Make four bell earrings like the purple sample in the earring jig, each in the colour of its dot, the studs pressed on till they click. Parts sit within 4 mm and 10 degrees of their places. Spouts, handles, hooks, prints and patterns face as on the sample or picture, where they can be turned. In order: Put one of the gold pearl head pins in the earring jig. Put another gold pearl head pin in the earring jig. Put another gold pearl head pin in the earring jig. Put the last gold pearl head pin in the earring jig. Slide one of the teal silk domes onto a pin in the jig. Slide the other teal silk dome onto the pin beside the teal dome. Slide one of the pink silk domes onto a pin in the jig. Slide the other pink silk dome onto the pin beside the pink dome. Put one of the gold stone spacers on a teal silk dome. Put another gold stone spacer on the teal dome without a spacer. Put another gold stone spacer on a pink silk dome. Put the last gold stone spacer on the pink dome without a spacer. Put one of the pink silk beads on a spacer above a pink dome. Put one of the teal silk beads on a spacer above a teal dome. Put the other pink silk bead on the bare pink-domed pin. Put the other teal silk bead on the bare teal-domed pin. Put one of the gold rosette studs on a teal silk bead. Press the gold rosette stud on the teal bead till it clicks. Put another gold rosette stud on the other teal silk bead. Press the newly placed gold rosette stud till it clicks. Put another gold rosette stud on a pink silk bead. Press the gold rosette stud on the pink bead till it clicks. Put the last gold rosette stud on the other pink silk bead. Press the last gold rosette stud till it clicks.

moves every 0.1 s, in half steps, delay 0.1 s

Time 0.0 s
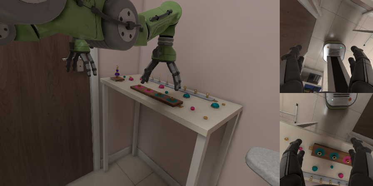C520 R523545396500600500413500549126t518426647i518574647m482574647r482426647e482500333 L429546428500600500587500451126t518574647i518426647m482426647r482574647e387505367

R499498498 L499498498
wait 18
R499494498 L499494498
R499480498e501482502 L499480498e501482502
R499464498e501466502 L499464498e500466500
R499454498e500458500 L498456497e500458500
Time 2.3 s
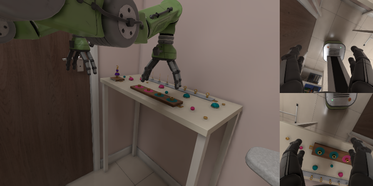C520 R523542396500600500413500549126t518426647i518574647m482574647r482426647e482499333 L429543428500600500587500451126t518574647i518426647m482426647r482574647e387503367

R498458497e500460500 L498460497e500460500
R499470498e500468500 L499470498e501468502
R499488498
hold
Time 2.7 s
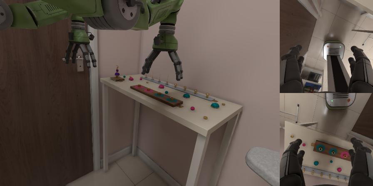C520 R523535396500600500413500549126t518426647i518574647m482574647r482426647e482490333 L429535428500600500587500451126t518574647i518426647m482426647r482574647e387495367

hold
hold
hold
R500498496t500503500i500497500m500497500r500503500 L496498498500492500500t500497500i500504500m500504500r500496500
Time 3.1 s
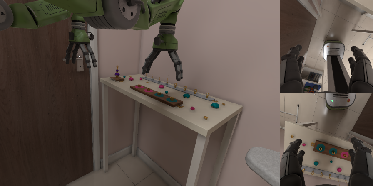C520 R523535396500600500413500549126t518426647i518574647m482574647r482426647e482490333 L429535428500600500587500451126t518574647i518426647m482426647r482574647e387495367

R501498495t500509500i500491500m500491500r500509500 L496498498500482500500t500491500i500509500m500509500r500491500
R504500491t500512500i500488500m500488500r500512500 L499500498500472500500t500488500i500512500m500512500r500488500
R507500489t500510500i500489500m500489500r500511500 L500500500500464500500t500490500i500511500m500511500r500489500
R509500488t500507500i500489500m500489500r500511500 L498500501500454500500t500493500i500511500m500511500r500489500
